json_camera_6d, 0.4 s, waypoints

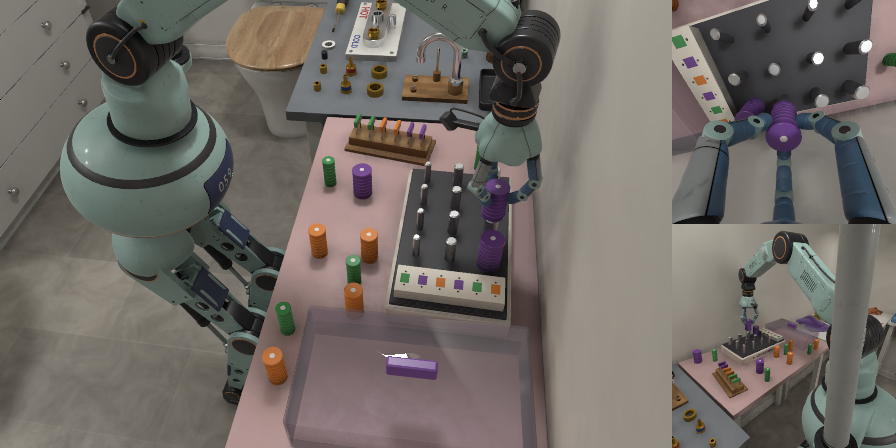R 255 -51 917, 6 68 73, 82 -45 35, 30, tips 0 -23 146, 20 12 146, -19 11 146. Base. Camera 814, -7 -67 -74
{"arm": {"position": [0.255, -0.051, 0.917], "rotation": [-0.569, -0.581, 0.582, 0.820, -0.452, 0.351], "gripper": 0.030, "thumb": [0.000, -0.023, 0.146], "index": [0.020, 0.012, 0.146], "middle": [-0.019, 0.011, 0.146]}, "base": [0.000, 0.000, 0.000]}

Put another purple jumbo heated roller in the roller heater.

{"arm": {"position": [0.259, -0.024, 0.946], "rotation": [-0.569, -0.579, 0.583, 0.820, -0.453, 0.350], "gripper": 0.015, "thumb": [0.000, -0.014, 0.143], "index": [0.006, 0.004, 0.140], "middle": [-0.005, 0.004, 0.140]}, "base": [0.000, 0.000, 0.000]}
